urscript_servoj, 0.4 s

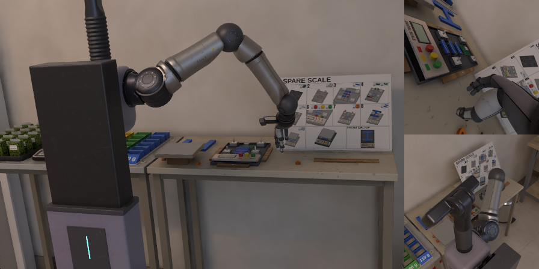R joints 141 45 -44 91 -114 44 49, 374 -493 58, 1 0 -100, 96 30 1, 37, tips 13 14 105, 20 64 105, 6 64 105, -8 34 55. Torso joints 766. Base. Camera -1246 -754 550, 92 31 -25, 30 -95 -8
servoj([2.4562, 0.7911, -0.7735, 1.5869, -1.9953, 0.7656, 0.8544])
rq_move(137)
set_thumb([0.013, 0.014, 0.105])
set_index([0.020, 0.064, 0.105])
set_middle([0.006, 0.064, 0.105])
set_ring([-0.008, 0.034, 0.055])
set_torso([0.766])
set_base([0.000, 0.000, 0.0000])

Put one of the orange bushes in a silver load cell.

servoj([2.1202, 0.9757, -0.6233, 1.1111, -2.1825, 1.0526, 0.9062])
set_base([0.000, 0.000, -0.0001])
